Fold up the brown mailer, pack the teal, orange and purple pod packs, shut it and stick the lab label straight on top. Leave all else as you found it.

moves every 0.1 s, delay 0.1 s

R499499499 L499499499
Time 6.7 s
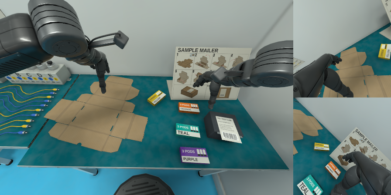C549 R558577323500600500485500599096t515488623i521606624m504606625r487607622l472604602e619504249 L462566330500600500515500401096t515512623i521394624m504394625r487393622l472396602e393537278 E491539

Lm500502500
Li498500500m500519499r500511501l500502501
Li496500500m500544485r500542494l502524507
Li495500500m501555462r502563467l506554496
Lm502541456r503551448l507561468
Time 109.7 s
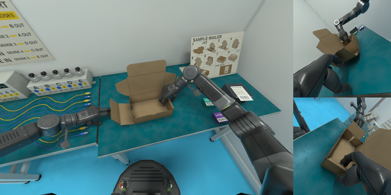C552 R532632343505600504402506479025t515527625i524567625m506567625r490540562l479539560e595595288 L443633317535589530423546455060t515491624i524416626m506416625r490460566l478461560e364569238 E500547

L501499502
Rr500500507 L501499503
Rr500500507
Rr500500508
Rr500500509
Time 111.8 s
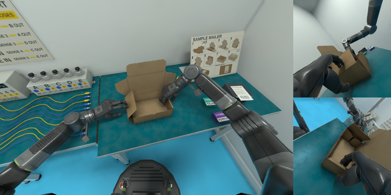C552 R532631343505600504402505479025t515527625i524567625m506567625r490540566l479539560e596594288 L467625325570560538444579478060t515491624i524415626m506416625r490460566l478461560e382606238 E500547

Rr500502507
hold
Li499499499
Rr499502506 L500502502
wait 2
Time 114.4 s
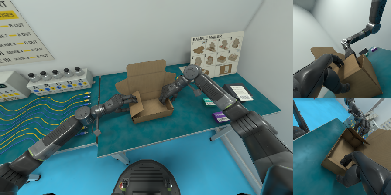C552 R532631343505600504402505479025t515527625i524567625m506567625r490539565l479539560e596594288 L480620330569562537442579477060t515492624i523416625m506417625r490460566l478461560e385607248 E500547

L503503502495505512500i500512500m500512500e483469527
L503503502493506515500t501498500i500504500m500503500
L502503502492506518500t501491500i500499499m500499499r500500499l501500499
Rr500502507 L502504501491506520500t501487499i500501499m500501499r500500498
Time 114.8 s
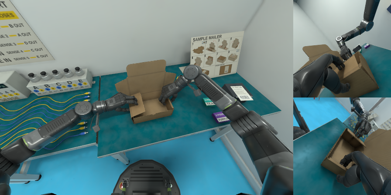C552 R532631343505600504402505479025t515527625i524567625m506567625r490539565l479539560e596594288 L480622330559576527427565477049t515489624i524425625m506425625r490460566l479461559e379594260 E500547

L502503501491505522500t500488499i500503499m500503499l500500498
L502503501492503521500t500493500i500503500r500500498
L503502502492501519500t500495500i500503500m500504500
R502510499 L504504502492501517500m500504500
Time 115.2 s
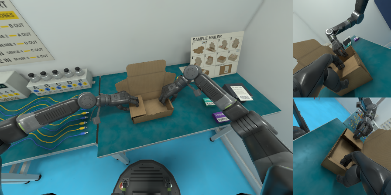C552 R532631343505600504402505479025t515527625i524567625m506567625r490540566l479539560e596594288 L480624330537592516412540475038t515480624i524427625m506426625r490460563l478461558e379580273 E500547

L505504503491501516500e513486526
L505505503491501516500i500501500
L504507502492501515500
Rr500502506 L504511502494500514500
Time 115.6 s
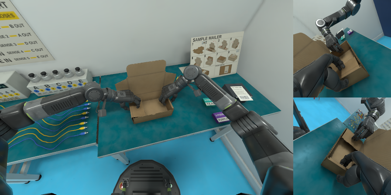C552 R532631343505600504402505479025t515527625i524567625m506567625r490540566l479539560e596594288 L481626330517598505405518473034t515479624i523429625m506429624r490460563l478461557e384575283 E500547

L503511501496500511500
L502507501
hold
Rr500501507 Ll501500499
